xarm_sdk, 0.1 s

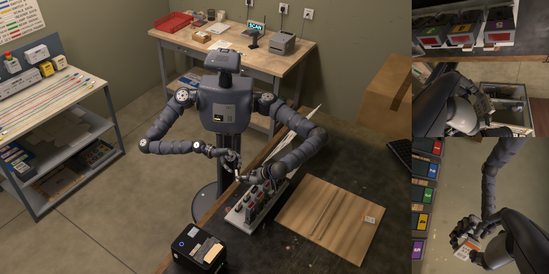R 435 95 1139, 80 55 -26, -43 81 39, 28, tips 15 25 124, 24 68 125, 7 68 126, -10 40 66, -21 39 59. L 486 126 1121, -7 -98 -17, 43 -19 89, 18, tips 15 -24 124, 15 -69 126, 6 -45 63, -10 -43 56, -22 -42 51. Base. Camera 1592 205 2362, -74 -16 -66, -17 98 -4
right.set_servo_cartesian([435.2, 94.9, 1139.2, 123.4, 62.4, 154.6])
right.set_gripper_position(248)
right.move_thumb(15.3, 25.0, 124.5)
right.move_index(23.7, 68.0, 125.1)
right.move_middle(6.6, 67.9, 125.5)
right.move_ring(-9.8, 40.1, 65.9)
right.move_little(-21.5, 39.1, 59.3)
left.set_servo_cartesian([485.8, 125.6, 1120.8, 101.1, 25.5, 0.8])
left.set_gripper_position(162)
left.move_thumb(15.2, -23.8, 124.2)
left.move_index(15.4, -69.2, 125.5)
left.move_middle(6.0, -44.9, 63.0)
left.move_ring(-10.5, -42.5, 55.6)
left.move_little(-22.2, -42.1, 50.8)
base.move(0.0, 0.0, 0.0)

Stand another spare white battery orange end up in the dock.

right.set_servo_cartesian([446.9, 103.6, 1135.9, 122.7, 62.4, 154.2])
right.set_gripper_position(232)
right.move_thumb(15.3, 27.5, 124.5)
right.move_index(23.7, 66.6, 125.1)
right.move_middle(6.6, 65.5, 125.5)
right.move_ring(-9.9, 40.2, 65.8)
right.move_little(-21.2, 39.1, 59.3)
left.set_servo_cartesian([485.8, 126.0, 1121.0, 101.1, 25.5, 0.8])
left.set_gripper_position(25)
left.move_thumb(16.2, -39.0, 121.1)
left.move_index(17.4, -53.1, 121.4)
left.move_middle(6.0, -44.2, 62.6)
left.move_ring(-10.7, -42.7, 55.5)
left.move_little(-21.6, -41.7, 51.1)
